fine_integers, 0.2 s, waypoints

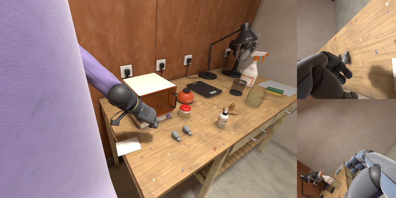R 446 -76 312, 48 88 0, 87 -48 -12, 83, tips 17 -11 104, 26 92 107, 7 92 107. L 380 441 99, 25 51 -82, -72 67 19, 27, tips 17 -19 105, 26 -62 106, 7 -62 106. Camera 184 79 474, 42 74 -53, 87 -50 0
44555,-7557,31231,-15945,-8190,-14897,8260,1667,-1082,10422,2632,9174,10657,718,9174,10657,38029,44114,9908,-9904,24478,5461,2673,1667,-1929,10518,2632,-6162,10643,718,-6162,10643

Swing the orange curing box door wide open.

44541,-7553,31234,-15933,-8187,-14909,8260,1666,-1081,10422,2632,9174,10657,718,9174,10657,42504,43416,12633,-11577,23562,5121,2995,1665,-1699,10549,2632,-6253,10671,718,-6254,10671
